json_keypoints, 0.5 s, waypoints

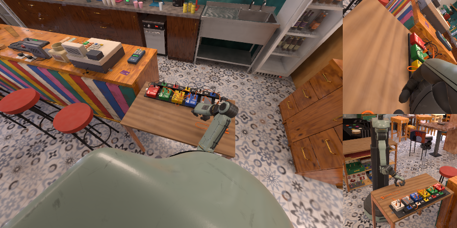R 546 145 85, 22 1 -98, -1 100 1, 6, tips 23 38 129, 24 74 130, 8 53 90, -13 49 80. Base. Head 38 57. Camera 86 42 772, 44 34 -83, 61 -79 0
{"arm": {"points": [520.0, 143.8, 202.5, 545.9, 132.1, 85.2, 545.6, 158.0, 85.4], "thumb": [22.5, 38.4, 129.0], "index": [23.7, 74.1, 130.4], "middle": [7.8, 52.6, 89.8], "ring": [-13.3, 48.5, 79.9]}, "base": [0.0, 0.0, 0.000], "head": [0.655, 0.988]}

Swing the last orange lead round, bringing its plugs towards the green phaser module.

{"arm": {"points": [521.1, 147.5, 115.8, 545.2, 133.9, -1.7, 545.1, 160.0, -1.9], "thumb": [22.6, 38.3, 129.0], "index": [23.8, 73.9, 130.9], "middle": [7.5, 52.6, 90.2], "ring": [-13.3, 49.0, 79.6]}, "base": [0.0, 0.0, -0.001], "head": [0.653, 0.988]}
